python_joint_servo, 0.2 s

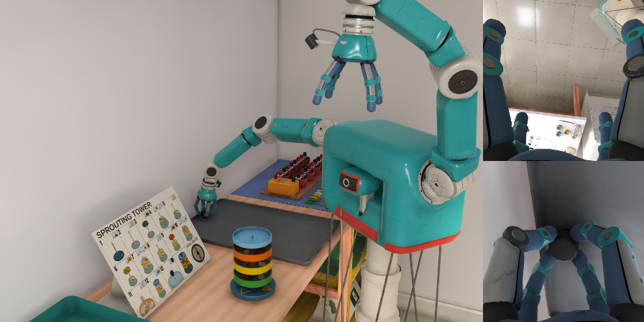R joints 38 83 -82 58 108 -40 -104, 359 -736 30, 14 -17 -98, 11 98 -15, 24, tips 0 -18 123, 19 0 123, 0 19 124, -18 0 123. L joints 161 52 -146 49 -29 116 -82, 394 335 715, 9 0 -100, 0 -100 0, 126, tips 0 73 123, 73 0 123, 0 -73 123, -73 0 123. Torso joints 522. Base. Camera 974 1163 916, -37 -88 -31, -92 39 -2
right.servo_j([0.671, 1.449, -1.437, 1.019, 1.890, -0.691, -1.817])
right.gripper.move(0.024)
right.move_thumb(0.000, -0.018, 0.123)
right.move_index(0.019, 0.000, 0.123)
right.move_middle(0.000, 0.019, 0.124)
right.move_ring(-0.018, 0.000, 0.123)
left.servo_j([2.807, 0.908, -2.542, 0.849, -0.509, 2.022, -1.426])
left.gripper.move(0.126)
left.move_thumb(0.000, 0.073, 0.123)
left.move_index(0.073, 0.000, 0.123)
left.move_middle(0.000, -0.073, 0.123)
left.move_ring(-0.073, 0.000, 0.123)
torso.move(0.522)
base.move(0.000, 0.000, 0.000)

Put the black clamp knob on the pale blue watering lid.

right.servo_j([0.678, 1.474, -1.439, 1.054, 1.878, -0.694, -1.797])
right.gripper.move(0.008)
right.move_thumb(0.000, -0.005, 0.117)
right.move_index(0.001, 0.000, 0.114)
right.move_middle(0.000, -0.001, 0.114)
right.move_ring(-0.002, 0.000, 0.115)
left.servo_j([2.808, 0.910, -2.542, 0.850, -0.509, 2.022, -1.426])
